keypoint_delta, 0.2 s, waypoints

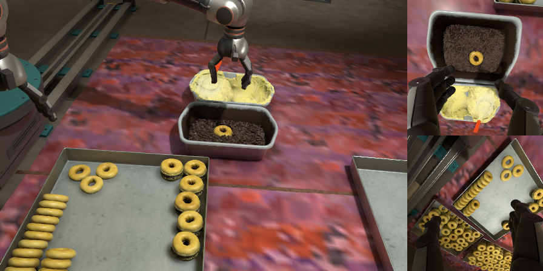R -357 447 640, 0 100 0, 68 0 74, 126, tips 0 -75 145, 23 74 147, 0 74 147, -23 74 147. L 109 571 1106, 0 100 0, -100 0 6, 76, tips 0 47 145, 23 -46 147, 0 -46 147, -23 -46 147. Base. Camera 787, 3 58 81, 100 -5 0

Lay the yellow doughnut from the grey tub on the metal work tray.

R500551500 L501551500495500501504500500t500500500i500500500m500500500r500500500 B500500500
